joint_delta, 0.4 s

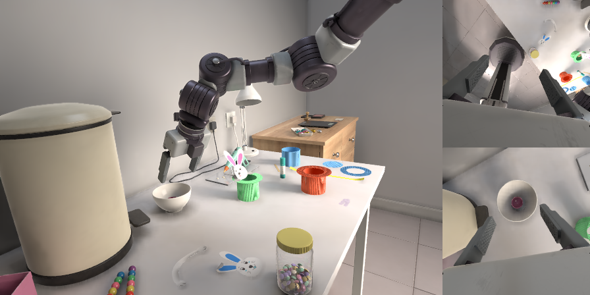R joints 27 48 -25 81 -58 -58 119, 553 -486 124, 37 -35 -86, -70 -72 -1, 90. L joints 152 -5 -123 110 -30 46 -148, 373 -58 500, 0 0 -100, 0 -100 0, 104. Torso joints 739. Camera 396 190 373, 5 -96 -26, -100 -4 -7

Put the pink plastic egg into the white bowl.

done
